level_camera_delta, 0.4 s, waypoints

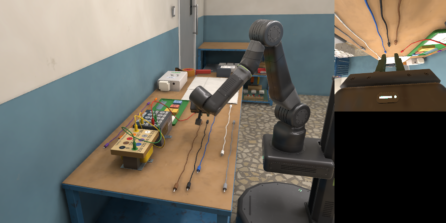R 168 535 1271, 18 65 74, -97 -1 25, 23. Base. Camera 628, -1 38 93, 100 3 0

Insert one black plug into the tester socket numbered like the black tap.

R523565578500500499500 B500500500
